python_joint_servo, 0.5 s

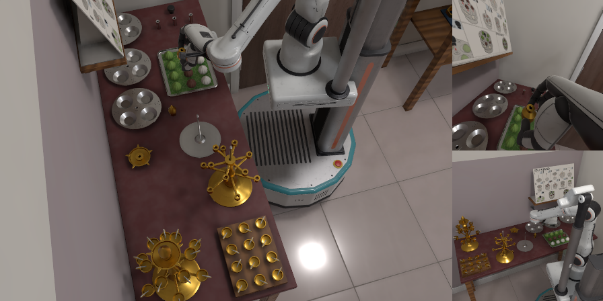R joints -39 -2 127 -83 93 127, 501 77 202, 44 -16 -88, 8 -97 22, 17, tips 24 39 154, 24 91 156, 9 64 89, -15 61 79, -31 59 72. Torso joints 453. Base. Camera 413 1077 1358, -3 -47 -88, -100 7 0
arm.servo_j([-0.685, -0.038, 2.217, -1.456, 1.622, 2.210])
arm.gripper.move(0.017)
arm.move_thumb(0.024, 0.039, 0.154)
arm.move_index(0.024, 0.091, 0.156)
arm.move_middle(0.009, 0.064, 0.089)
arm.move_ring(-0.015, 0.061, 0.079)
arm.move_little(-0.031, 0.059, 0.072)
torso.move(0.453)
base.move(0.000, 0.000, 0.000)

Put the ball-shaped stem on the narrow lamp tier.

arm.servo_j([-0.979, 0.005, 2.046, -1.460, 1.852, 2.086])
arm.gripper.move(0.002)
arm.move_thumb(0.025, 0.048, 0.151)
arm.move_index(0.026, 0.083, 0.153)
